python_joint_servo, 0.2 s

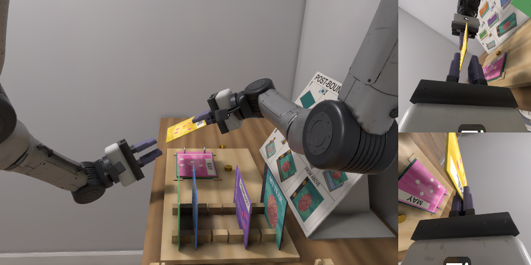R joints 1 -10 -6 88 52 -67 10, 449 19 162, 30 85 -44, 13 42 90, 2. L joints 10 25 -52 56 -7 76 135, 372 132 120, 31 -88 36, -13 -42 -90, 20. Torso joints 663. Base. Camera -343 84 452, 92 -8 -38, -7 -100 3
right.servo_j([0.012, -0.173, -0.099, 1.530, 0.906, -1.171, 0.176])
right.gripper.move(0.002)
left.servo_j([0.173, 0.444, -0.906, 0.970, -0.122, 1.319, 2.359])
left.gripper.move(0.020)
torso.move(0.663)
base.move(0.000, 0.000, 0.000)

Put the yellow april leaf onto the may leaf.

right.servo_j([0.011, -0.172, -0.100, 1.530, 0.906, -1.172, 0.177])
right.gripper.move(0.000)
left.servo_j([0.174, 0.440, -0.908, 0.981, -0.123, 1.305, 2.360])
